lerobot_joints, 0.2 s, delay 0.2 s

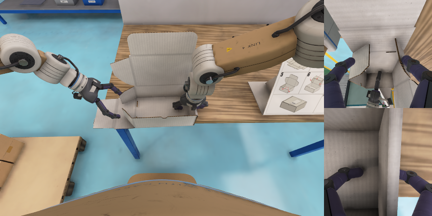R joints 98 3 -124 92 -57 -10 -92, 429 -114 5, 26 -3 -96, 2 -100 3, 49, tips 0 -33 131, 0 33 132. L joints 88 47 -104 98 -45 15 -33, 410 175 64, 3 -58 -82, 100 5 0, 90, tips 0 54 146, 0 -52 147. Torso joints 482. Base. Head 0 57. Camera 91 2 538, 54 0 -84, 0 -100 0
{"right_j1.pos": 97.6, "right_j2.pos": 2.6, "right_j3.pos": -124.3, "right_j4.pos": 91.8, "right_j5.pos": -57.2, "right_j6.pos": -10.3, "right_j7.pos": -92.2, "right_grip.pos": 39, "right_thumb_x.pos": 0.0, "right_thumb_y.pos": -33.3, "right_thumb_z.pos": 131.1, "right_index_x.pos": 0.0, "right_index_y.pos": 32.7, "right_index_z.pos": 131.5, "left_j1.pos": 87.8, "left_j2.pos": 46.7, "left_j3.pos": -103.5, "left_j4.pos": 98.4, "left_j5.pos": -45.1, "left_j6.pos": 15.2, "left_j7.pos": -33.1, "left_grip.pos": 71, "left_thumb_x.pos": 0.0, "left_thumb_y.pos": 54.0, "left_thumb_z.pos": 145.8, "left_index_x.pos": 0.0, "left_index_y.pos": -52.4, "left_index_z.pos": 146.6, "t1.pos": 482.5, "forward.pos": 0.0, "left.pos": 0.0, "turn_left.pos": 0.0, "pan.pos": 0.1, "tilt.pos": 57.4}

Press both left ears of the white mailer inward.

{"right_j1.pos": 97.1, "right_j2.pos": 1.8, "right_j3.pos": -124.8, "right_j4.pos": 91.0, "right_j5.pos": -57.6, "right_j6.pos": -10.2, "right_j7.pos": -92.2, "right_grip.pos": 44, "right_thumb_x.pos": 0.0, "right_thumb_y.pos": -38.9, "right_thumb_z.pos": 136.0, "right_index_x.pos": 0.0, "right_index_y.pos": 33.2, "right_index_z.pos": 131.7, "left_j1.pos": 87.4, "left_j2.pos": 38.9, "left_j3.pos": -102.5, "left_j4.pos": 97.9, "left_j5.pos": -44.2, "left_j6.pos": 11.2, "left_j7.pos": -26.9, "left_grip.pos": 71, "left_thumb_x.pos": 0.0, "left_thumb_y.pos": 53.4, "left_thumb_z.pos": 145.9, "left_index_x.pos": 0.0, "left_index_y.pos": -52.8, "left_index_z.pos": 146.6, "t1.pos": 480.4, "forward.pos": -0.1, "left.pos": 0.0, "turn_left.pos": 0.0, "pan.pos": 0.1, "tilt.pos": 57.4}
